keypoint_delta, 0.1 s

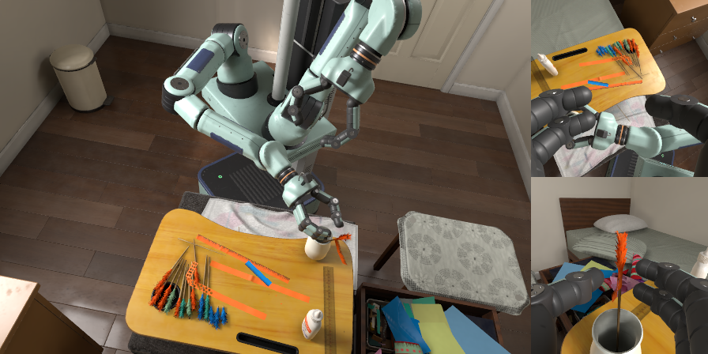R 263 901 517, 63 19 -75, -76 0 -64, 34, tips 0 -29 176, 15 27 178, -15 27 178. L 153 582 576, -45 82 -34, -81 -22 54, 54, tips 0 39 163, 15 -38 165, -15 -38 165. Camera 1325, 7 79 60, 100 -9 0

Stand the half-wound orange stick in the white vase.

R486494516516499514486499488t500489500i500512500m500512500 L500500500496499503503501498t500500501i500500500m500500500
